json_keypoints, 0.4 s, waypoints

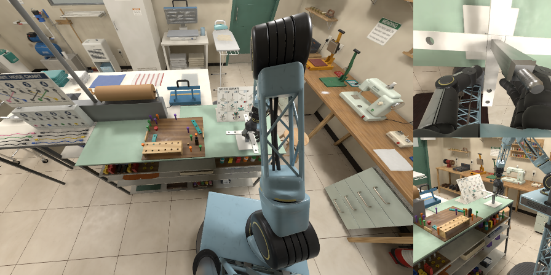R 641 10 1047, 1 -1 -100, 21 -98 2, 41, tips 0 -11 175, 30 53 178, 0 53 178, -30 53 178. Base. Camera 12 215 1848, 58 10 -81, 16 -99 0
{"arm": {"points": [639.8, 11.3, 1166.7, 634.5, 39.5, 1046.2, 647.4, -20.4, 1047.2], "thumb": [0.0, -11.3, 175.4], "index": [30.3, 52.6, 178.4], "middle": [0.0, 53.2, 178.3], "ring": [-30.3, 53.2, 178.0]}, "base": [0.0, 0.0, 0.000]}

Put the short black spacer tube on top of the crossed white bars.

{"arm": {"points": [605.0, 32.5, 1288.4, 592.3, 58.0, 1168.0, 620.0, 4.4, 1168.8], "thumb": [0.0, -10.8, 175.2], "index": [30.3, 52.9, 178.4], "ring": [-30.3, 53.2, 178.1]}}
